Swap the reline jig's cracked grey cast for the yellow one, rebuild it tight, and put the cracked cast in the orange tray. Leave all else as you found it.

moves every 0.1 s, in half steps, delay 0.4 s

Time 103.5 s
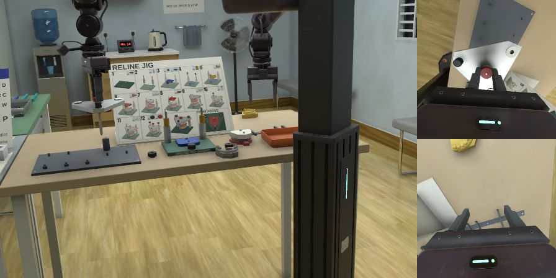C515 R554579679500600499600500496080e611460674 L420556588500600500453500588026e432452523

R487498593501504498500
R489502575501504498500
R493508554502504501500
R495520530
R499528510
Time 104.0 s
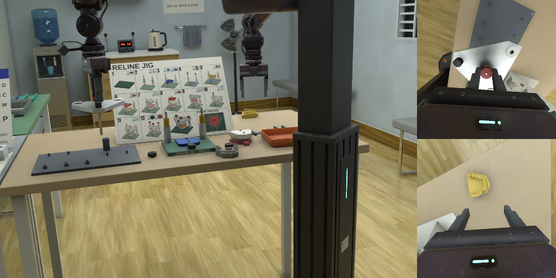C515 R549579709500600499600500491080e600461679 L420556588500600500453500588026e432452522

R502520501
hold
hold
hold
hold
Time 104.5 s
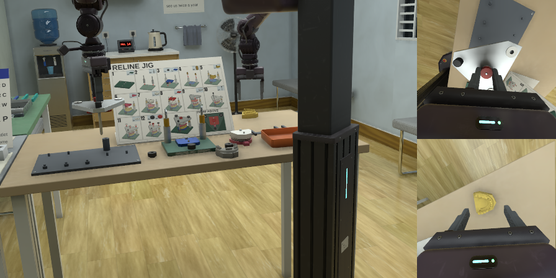C515 R547584720500600499599500489080e590465680 L420556588500600500453500588026e432452522

hold
R500496494
hold
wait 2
R496520492
R495544488501500498500
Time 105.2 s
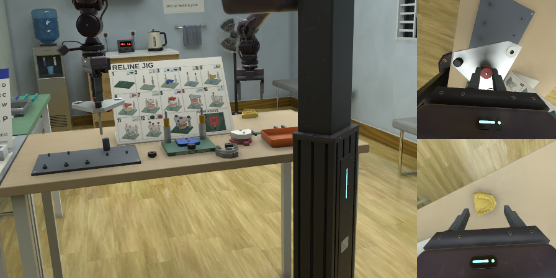C515 R547585720500600500599500489080e589466680 L420556588500600500453500588026e432452522

R496554489
R498550493
R500544494
R501534496
R503518497
hold
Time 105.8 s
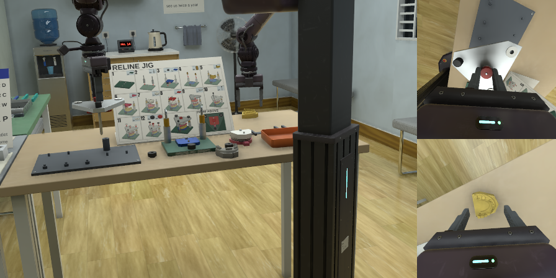C515 R546593718500600500599500489080e585470680 L420556588500600500453500588026e432452522

hold
R503496497500500500478
hold
R501498498
hold
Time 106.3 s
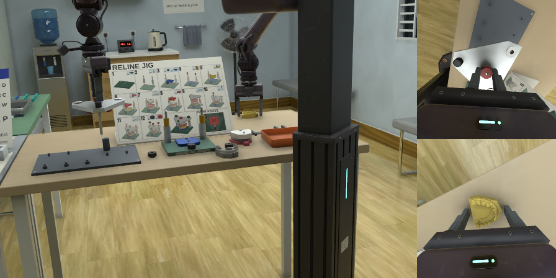C515 R545601718500600500599500489080e580476679 L420556588500600500453500588026e432452522

hold
hold
hold
hold
R501472496500504500500
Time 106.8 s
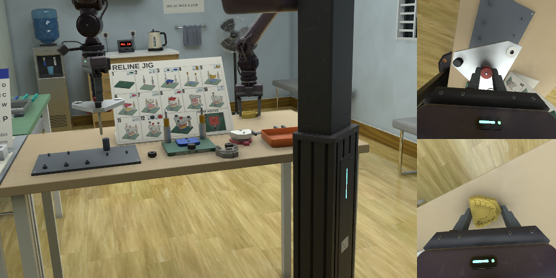C515 R545601718500600500599500489067e580476679 L420556588500600500453500588026e432452522

R501444496500508500500
R504422493500514500500
R505412478500518500500e542448506
R507422454500520500500
R513442429500520500500
R515462411500520500500
R517474402500520500500
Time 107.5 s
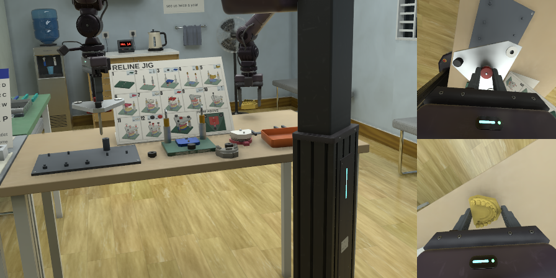C515 R546588717500600500598500481067e587469680 L420556588500600500453500588026e432452522

R518482398498518499500
R518482395497518500500
R518482395499520502500
R518484392500520500500
R517484394500520500500
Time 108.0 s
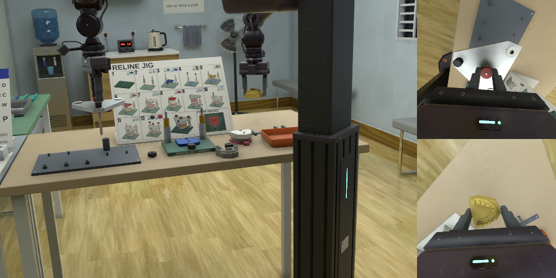C515 R550576695501600501593500462067e605460677 L420556588500600500453500588026e432452522

R514482394500520500500
R503482395498522499500
R488482396498524499500
R465482402500526500500e436520530
R446484412500526500500e404526539
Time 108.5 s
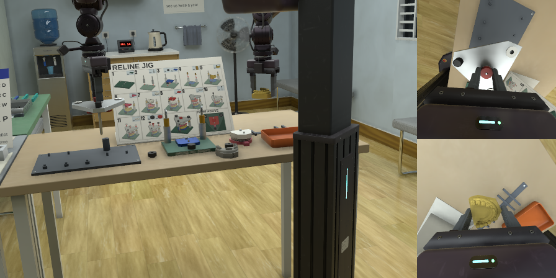C515 R554571666500600500584500445067e615459672 L420556588500600500453500588026e432452522

R427486428500526500500
R415486439500526500500
R409486447500524500500
R407488452500524500500
R404488456500524500500e374514491
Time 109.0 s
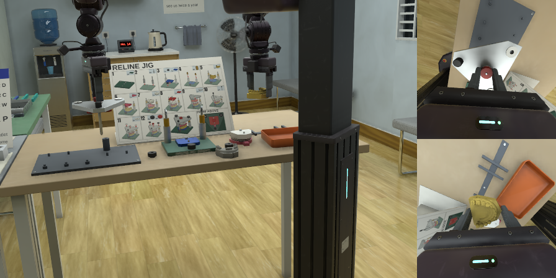C515 R546567640500600500568500427067e603463677 L420556588500600500453500588026e432452523

R406488457500522500500e374494482
R406488457499522502500e379478473
R406488457499524502500e388476465
R407488458500524500500e396480456
R410490461502522501500e408480454
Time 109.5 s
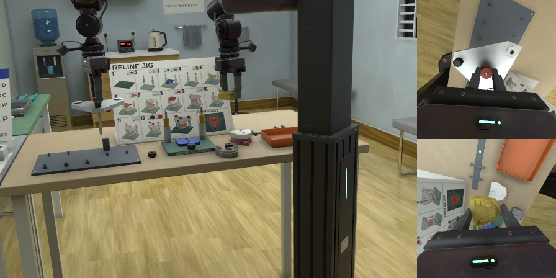C515 R519564627501600500550500413067e567471679 L420556588500600500453500588026e432451522

R422496465500518503500e430492456
R438506471499514502500
R457530479499512502500
R475552487
R491572495502502501500
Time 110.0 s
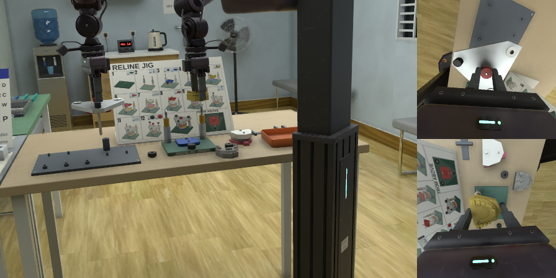C515 R493562615501600500530500405067e537465669 L420556587500600500453500588026e432451522

R500578500
R504568501
R504548501
R504524501
hold
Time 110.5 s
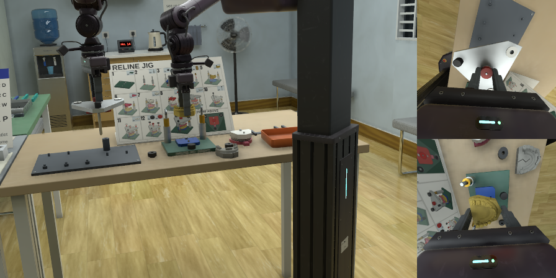C515 R483576611501600500523500403067e528472660 L420556588500600500453500588026e432452522

hold
hold
hold
R504498501
R506498502
hold
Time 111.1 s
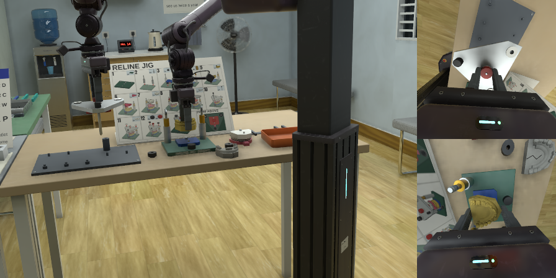C515 R484585611500600500523500403067e528478657 L420556587500600500453500588026e432452522

hold
R503498500500502500500
hold
hold
hold
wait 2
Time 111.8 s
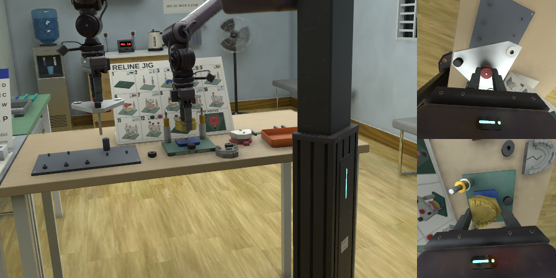C515 R484585611500600500522500403067e528478657 L420556587500600500453500588026e432452522

R503518500
R503538500
R503538500
R503526500
R504520501
R503516500
R503508500
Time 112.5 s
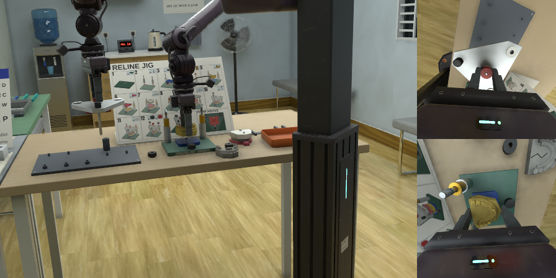C515 R484590611501600500522500403067e528481656 L420556587500600500453500588026e432452522

hold
hold
R503498500
hold
hold
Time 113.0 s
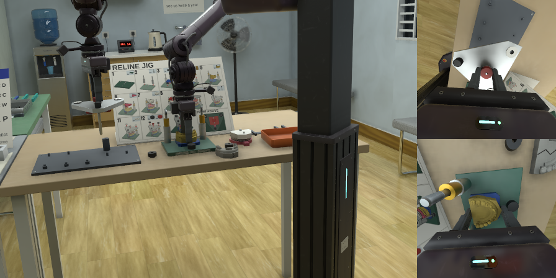C515 R484595611500600500522500403067e528484654 L420556587500600500453500588026e432452522

hold
R503498500500500500510
hold
hold
hold
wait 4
